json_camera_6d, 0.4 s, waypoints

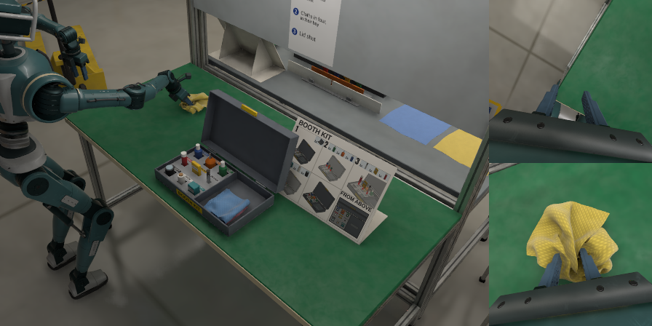R -273 -292 2296, 38 42 83, 67 50 -55, 36. L -749 -399 2182, 2 70 71, 89 31 -34, 45. Base. Camera 2094, 1 -76 -65
{"right": {"position": [-0.273, -0.292, 2.296], "rotation": [0.644, -0.760, 0.089, 0.665, 0.499, -0.555], "gripper": 0.036}, "left": {"position": [-0.749, -0.399, 2.182], "rotation": [0.456, -0.640, 0.618, 0.890, 0.309, -0.336], "gripper": 0.045}, "base": [0.000, 0.000, 0.000]}

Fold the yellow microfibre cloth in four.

{"right": {"position": [-0.272, -0.292, 2.296], "rotation": [0.646, -0.758, 0.089, 0.665, 0.501, -0.554], "gripper": 0.031}, "left": {"position": [-0.749, -0.399, 2.182], "rotation": [0.456, -0.640, 0.618, 0.890, 0.309, -0.336], "gripper": 0.045}, "base": [0.000, 0.000, 0.000]}
